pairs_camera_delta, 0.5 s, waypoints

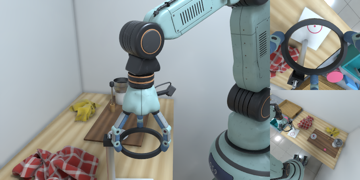R 15 125 527, 1 92 39, 0 39 -92, 111, tips 0 -65 147, 55 30 147, -55 30 147. Base. Camera 535, 0 -92 -38

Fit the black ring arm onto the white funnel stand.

position x=+0 y=+5 z=+2 grip=-14 thumb thumb_x=+0 thumb_y=+6 thumb_z=+1 index index_x=-8 index_y=-4 index_z=+1 middle middle_x=+8 middle_y=-4 middle_z=+1 | base forward=+0 left=+0 turn_left=+0.0
